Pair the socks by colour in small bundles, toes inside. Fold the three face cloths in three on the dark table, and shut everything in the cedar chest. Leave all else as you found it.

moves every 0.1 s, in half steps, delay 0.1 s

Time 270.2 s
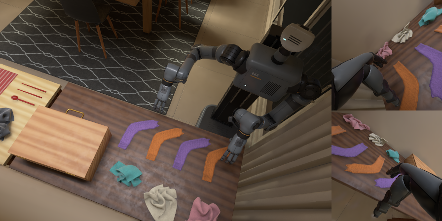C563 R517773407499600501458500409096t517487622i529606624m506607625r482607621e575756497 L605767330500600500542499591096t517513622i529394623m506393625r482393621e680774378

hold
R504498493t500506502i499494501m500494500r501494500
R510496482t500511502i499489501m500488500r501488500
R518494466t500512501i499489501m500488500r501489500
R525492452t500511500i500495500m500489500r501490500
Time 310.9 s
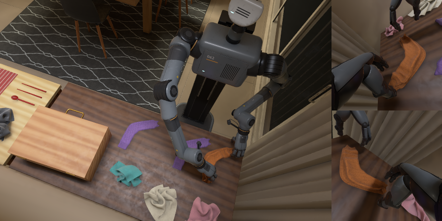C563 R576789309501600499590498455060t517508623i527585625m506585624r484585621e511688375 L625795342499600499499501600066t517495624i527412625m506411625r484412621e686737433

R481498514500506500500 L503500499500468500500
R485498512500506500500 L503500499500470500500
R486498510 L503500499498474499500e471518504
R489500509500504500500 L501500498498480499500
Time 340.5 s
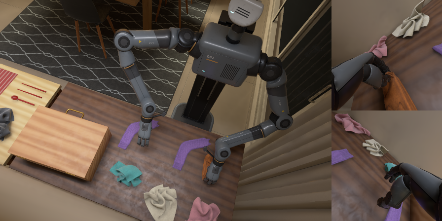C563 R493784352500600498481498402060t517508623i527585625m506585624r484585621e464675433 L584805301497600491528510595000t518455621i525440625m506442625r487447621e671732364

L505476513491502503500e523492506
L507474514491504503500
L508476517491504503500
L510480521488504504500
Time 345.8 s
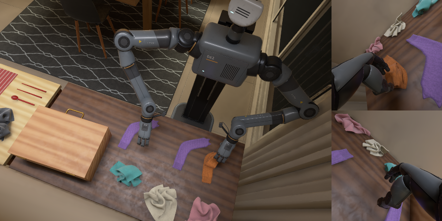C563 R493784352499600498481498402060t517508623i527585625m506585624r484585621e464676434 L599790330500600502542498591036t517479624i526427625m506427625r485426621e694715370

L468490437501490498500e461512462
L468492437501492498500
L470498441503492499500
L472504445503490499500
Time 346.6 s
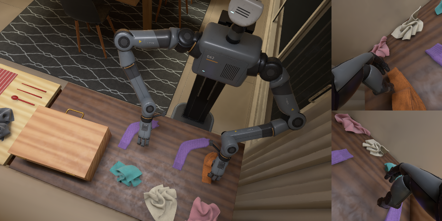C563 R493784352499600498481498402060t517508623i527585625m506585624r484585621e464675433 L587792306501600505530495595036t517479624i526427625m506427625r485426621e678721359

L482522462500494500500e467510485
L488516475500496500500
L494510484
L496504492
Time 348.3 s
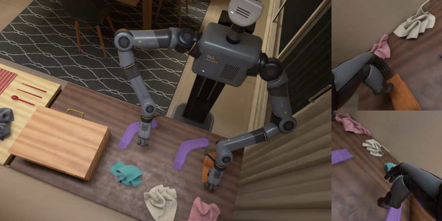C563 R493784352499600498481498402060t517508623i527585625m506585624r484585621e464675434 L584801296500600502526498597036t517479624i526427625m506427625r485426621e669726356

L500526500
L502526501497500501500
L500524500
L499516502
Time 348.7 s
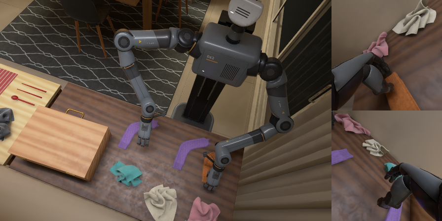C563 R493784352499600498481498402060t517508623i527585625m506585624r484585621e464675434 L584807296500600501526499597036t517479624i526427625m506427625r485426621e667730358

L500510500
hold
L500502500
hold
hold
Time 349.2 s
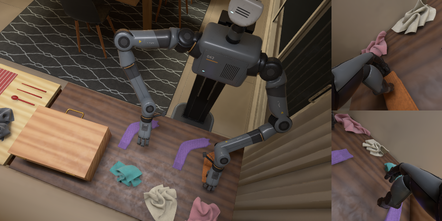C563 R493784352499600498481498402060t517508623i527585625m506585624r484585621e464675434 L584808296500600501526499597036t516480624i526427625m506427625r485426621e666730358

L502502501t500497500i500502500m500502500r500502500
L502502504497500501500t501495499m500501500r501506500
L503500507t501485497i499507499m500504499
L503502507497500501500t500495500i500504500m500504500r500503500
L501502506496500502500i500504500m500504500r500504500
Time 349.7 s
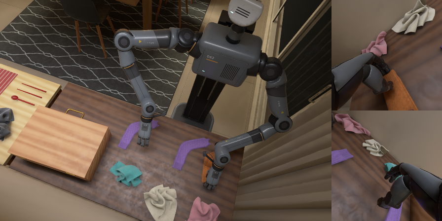C563 R493784352500600498481498402060t517508623i527585625m506585624r484585621e464676434 L584809297500600499526501597022t517470622i525432624m506430624r486432621e667731359

L501500506t500501501i500503500m500504500r500505500
L503502507497500501500t500499501i500504500m500504500e506498502
L503502507494500501500i500504500m500504500r500505500
L503502507493500503500t500498500i500503500m500504500r500505500
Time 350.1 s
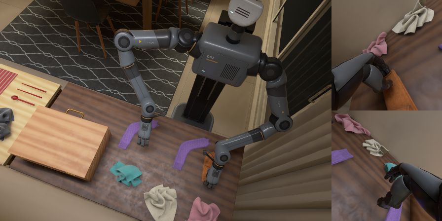C563 R493784352500600498481498402060t517508623i527585625m506585624r484585621e464675434 L584808298499600496526504597016t517469623i525436624m506435624r486437621e668731360

L503502507493500503500t500497500i500504500m500504500r500505500
L503502507493500503500t500497500i500504500m500504500r500505500
L501502506494500501500i500504500m500504500r500505500
Lt500498500i500504500m500505500r500505500
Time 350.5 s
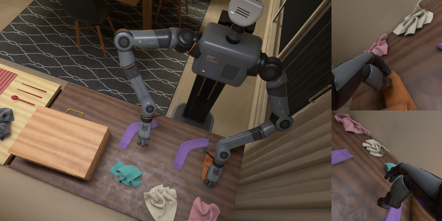C563 R493784352500600498481498402060t517508623i527585625m506585624r484585621e464675434 L585808299497600492526509596007t517464623i525441624m506440624r487444621e670732362

L500504500497500501500t499498500i500504500m500505500r500505500
Li500504500m500505500r500505500
Lt500497501i500505500m500505500r500505500
Li500505500m500505500r500504500
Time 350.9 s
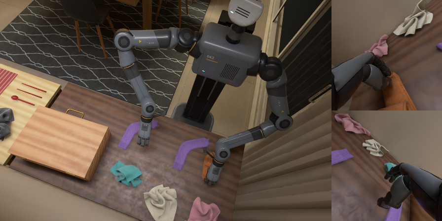C563 R493784352499600498481498402060t517508623i527585625m506585624r484585621e464675434 L585808299497600490526510596001t517463623i524445625m506446625r487450621e670732362

Lt500496500i500505500m500505500
Lt500494500i499506499m500506500
Lt500494499m500503499
Lt502483494i499511496m500506497
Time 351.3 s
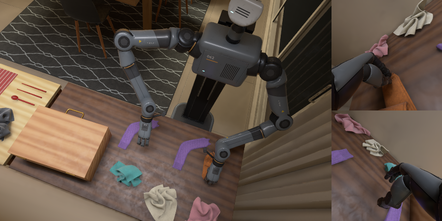C563 R493784352500600498481498402060t517508623i527585625m506585624r484585621e464675434 L584808299497599490526510596000t516462625i524448625m506448626r487452621e670732362

Lt504470487i499518492m500511494
L503504499t505463482i498522490m500513493
L502500501
L502492501
L502482504497502501500
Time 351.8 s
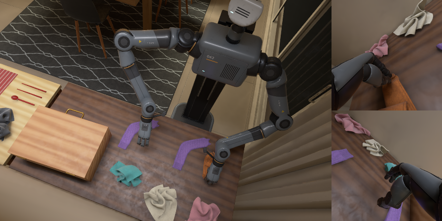C563 R493784352500600498481498402060t517508623i527585625m506585624r484585621e464676434 L585808299497600491526510596000t515460624i524451624m506448626r487452621e670732362

L501474506494502501500
L502472508493502503500m500513493
L503472509493502503500
L504474515492504502500
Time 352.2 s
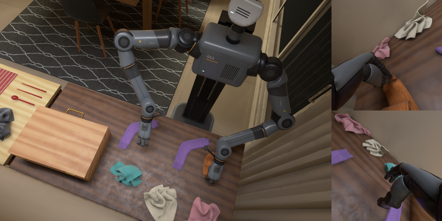C563 R493784352500600498481498402060t517508623i527585625m506585624r484585621e464675434 L585802301496599487527514595000t515460624i524453624m506448626r487452621e674731364

L507474519491504503500e524488507
L509474523491504503500
L509478526491504503500
L510484528493504503500
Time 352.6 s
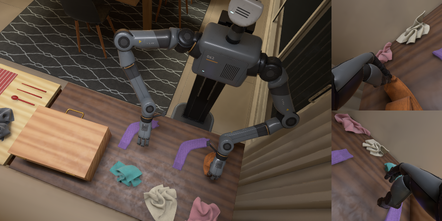C563 R493784352500600498481498402060t517508623i527585625m506585624r484585621e464675434 L586797305493598480530521593000t515460624i524453624m506448626r487452621e679729366

L511486527494506501500
L511492527497506501500
L513496528500504500500
L513496531503504499500
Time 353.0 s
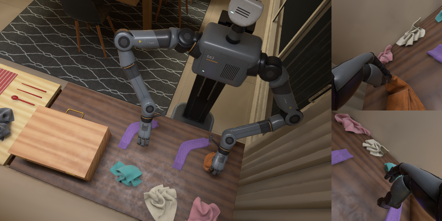C563 R493784352500600498481498402060t517508623i527585625m506585624r484585621e464675434 L589794311492597477533524591000t515460624i523453624m506448626r487452621e684727369

L514496529503504499500
L514498529503504499500
L513500528501506498500
L511504527503506499500e515486506
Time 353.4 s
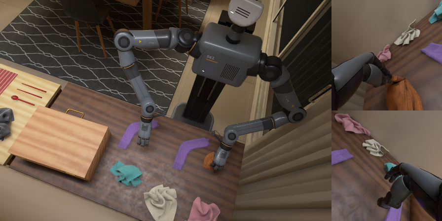C563 R493784352500600498481498402060t517508623i527585625m506585624r484585621e464675434 L591794316492597479535523591000t515460624i523453624m506448626r487452621e687726371

L511508527503504499500e512488503
L511510527504504498500
L512516525507504497500
L511518519507504497500
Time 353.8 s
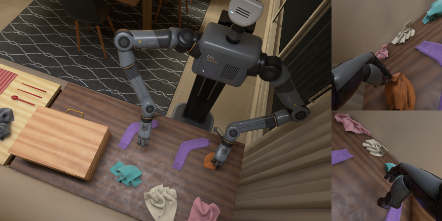C563 R493784352500600498481498402060t517508623i527585625m506585624r484585621e464676433 L593795322492598481539521590000t515460624i523453624m506448626r487452621e690723373

L508516517504504498500
L505514513504502498500
L504510508
L502504504
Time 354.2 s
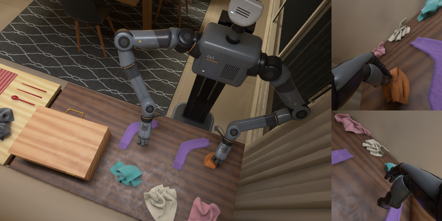C563 R493784352499600498481498402060t517508623i527585625m506585624r484585621e464675434 L596799326493599485541516590000t514460624i523453624m506448626r487452621e691723374

hold
hold
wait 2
L502500504503502499500t506469485i499514493m500512494r500499500
L503500509504502498500t504480492i500506497m500508496r500498500
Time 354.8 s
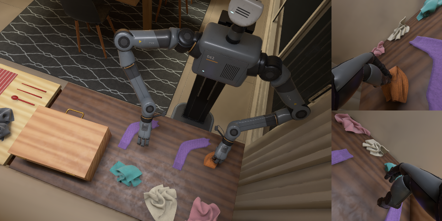C563 R493784352500600498481498402060t517508623i527585625m506585624r484585621e464675434 L596799327493599486542515590000t514460624i523453624m506447626r487452621e691723374

L504502512504500498500t503498498i501494500m500497498r499493500
L507502512504500498500t502500499i501493501m500500498r500495500
L507500512504500498500t502506500i501489501m500496498r499493500
L505500511504500498500t502505500i501494500m500498499r500496500
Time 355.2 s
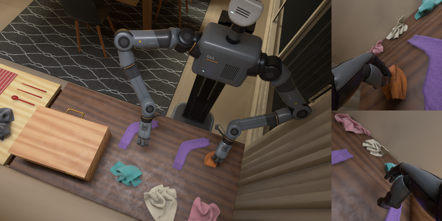C563 R493784352500600498481498402060t517508623i527585625m506585624r484585621e464675434 L597799329495599489542512590000t516460623i524446624m506445625r487446621e692722374

L505502511504500498500t501509500i501493500m500492500r499492500
L505502511504500498500t500503500i500498500m500497500r500496500
L505502511506500499500t499507500i501494500m500493500r499492500
L505500511506500499500t499510500i501490500m500490500r499491500
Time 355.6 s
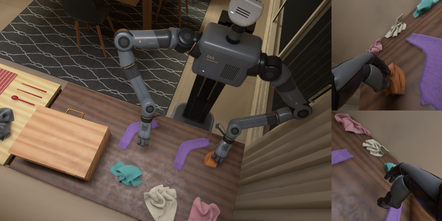C563 R493784352500600498481498402060t517508623i527585625m506585624r484585621e464675434 L598800332496600493542508590013t517468623i525439625m506438624r486438621e693721375

L503490507504502498500t500512500i501487500m500488500r499488500
L501478503502504497500t500509500r499491500
L499466502504508498500
L494460501504512498500
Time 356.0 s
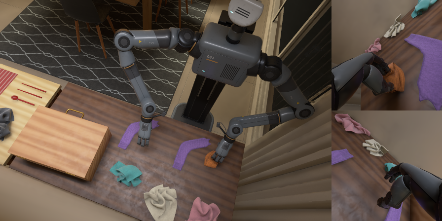C563 R493784352499600498481498402060t517508623i527585625m506585624r484585621e464675434 L599797333498600495544506589036t517479623i526427625m506427624r485427621e694719374

L488462504504516498500
L482468509504518498500e498474477
L469472518501520498500e492484476
L457476524501522498500
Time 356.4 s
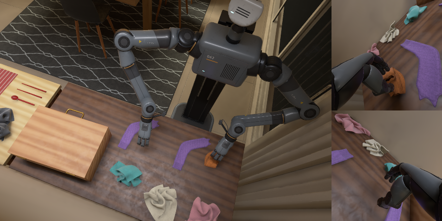C563 R493784352499600498481498402060t517508623i527585625m506585624r484585621e464675433 L595789335498600498555503583038t517480623i526426625m506426624r485426621e695713370

L452482525501524498500
L452486525502522501500
L461492522502516501500
L474498516500512500500
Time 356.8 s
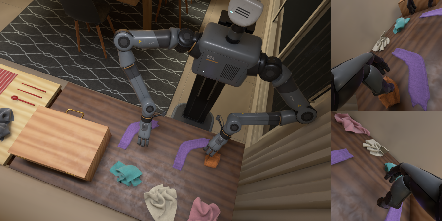C563 R493784352500600498481498402060t517508623i527585625m506585624r484585621e464675434 L584785341499600499569502572038t517480623i526426625m506426624r485426621e689715365

L487498508
hold
L500500500
hold
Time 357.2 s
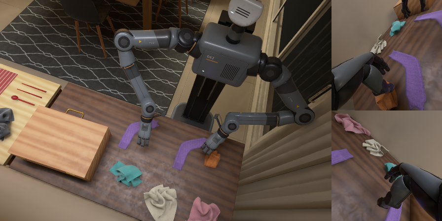C563 R493784352499600498481498402060t517508623i527585625m506585624r484585621e464675434 L582785342499600499571502570038t517480623i526426625m506426624r485426621e688716364

hold
hold
hold
R494500501t500503500i500498500m500498500r500498500 L488500507500502500500t500503500i500498500m500497500r500498500
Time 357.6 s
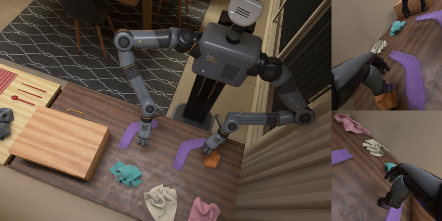C563 R493784352500600498481498402060t517508623i527585625m506585624r484585621e464675434 L582785342499600499571502571038t517480623i526426625m506426624r485426621e688716364

R487500501t500506500i500499500m500499500r500497500 L476500515500506500500t500507500i501493500m500493500r499493500
R478500500500502500500t500512500i500495500m500497500 L458500523500510500500
R471500500500504500500t500502500i500499500m500499500 L445500528500514500500m500496500
R466502501500504500500t500497500i500499500m500499500 L433500535500516500500e448528477
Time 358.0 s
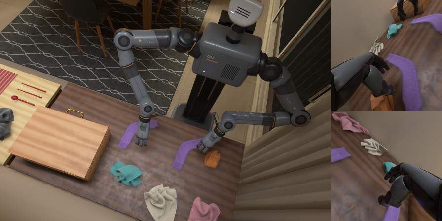C563 R490784352499600498480498402050t517516623i527582625m506583624r484583621e463675435 L576785345498600499575502567050t516486623i527420625m506420624r484420621e685719363

R464502500500504500500 L428500538500516500500
R464504500500506500500 L428500538500518500500
R466504501500506500500 L429502541500518500500
R466504501500504500500 L430502540500516500500
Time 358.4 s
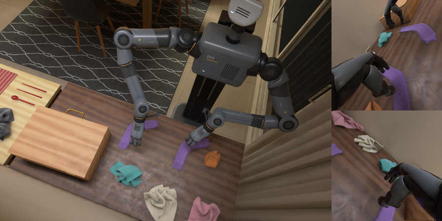C563 R482785352499600498476498403054t517512623i527582625m506583624r484582621e463675436 L560786353499600499583502556051t516487623i527419625m506419624r484419621e672726358

R467504499500504500500 L430502540500514500500e432522486
R465504498500506500500 L428502538499514502500e431518487
R467506499500506500500 L428502538501516503500
R467506499500506500500 L430502540502516501500
